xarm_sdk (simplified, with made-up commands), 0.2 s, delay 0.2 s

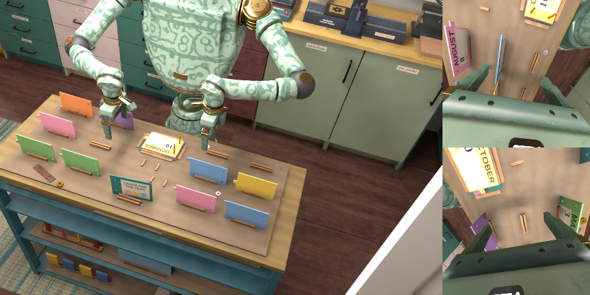R 417 -139 141, -1 0 -100, 100 1 -1, 110. L 377 207 189, 0 0 -100, -100 -1 0, 110. Base. Camera 1346 463 1166, -68 -15 -72, -31 95 10
right.set_servo_cartesian([416.9, -139.3, 141.1, -179.5, 0.0, 90.6])
right.set_gripper_position(850)
left.set_servo_cartesian([377.3, 206.6, 189.1, 179.7, 0.1, -89.5])
left.set_gripper_position(850)
base.move(0.0, 0.0, 0.0)

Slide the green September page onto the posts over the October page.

right.set_servo_cartesian([485.7, -270.6, 140.4, -179.8, 0.3, 90.1])
right.set_gripper_position(541)
left.set_servo_cartesian([377.2, 206.7, 189.0, 179.7, 0.1, -89.4])
base.move(0.1, 0.2, 0.0)
